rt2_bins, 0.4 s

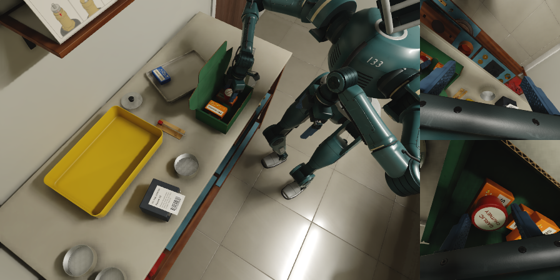R 401 -290 54, 19 -5 -98, 26 97 0, 68. L 362 81 311, 15 -9 -98, 49 87 0, 110. Base. Camera 904 361 1071, -26 -40 -88, -88 47 5

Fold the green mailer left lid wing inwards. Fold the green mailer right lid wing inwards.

0 134 153 184 129 125 159 98 128 128 128 128 128 128 0 128 128 128
